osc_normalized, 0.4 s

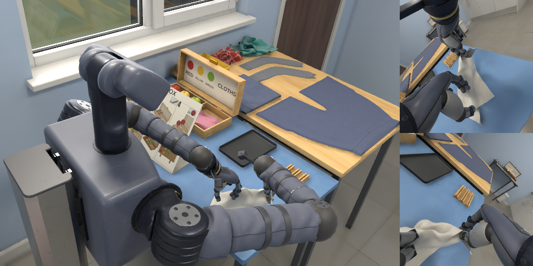R 609 -50 89, 0 0 -100, 99 14 0, 0, tips 14 35 125, 24 48 125, 6 49 126, -10 43 56, -22 42 51. L 484 39 67, -1 0 -100, -96 29 0, 39, tips 14 -20 124, 24 -74 126, 7 -74 126, -10 -40 66, -21 -39 60. Base. Camera -243 -606 1061, 53 60 -60, 78 -63 7

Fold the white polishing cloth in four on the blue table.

[0.000, 0.000, 0.000, 0.000, 0.000, 0.000, 1.00, 0.000, 0.000, 0.000, 0.000, 0.000, 0.000, 0.000, 0.000, 0.000, 0.000, 0.000, 0.000, 0.000, 0.000, 0.000, 0.082, -0.131, -0.100, -0.009, -0.041, 0.148, 0.18, 0.000, 0.000, 0.000, 0.000, 0.000, 0.000, 0.000, 0.000, 0.000, 0.000, 0.000, 0.000, 0.000, 0.000, 0.000, 0.000, 0.000, 0.000]
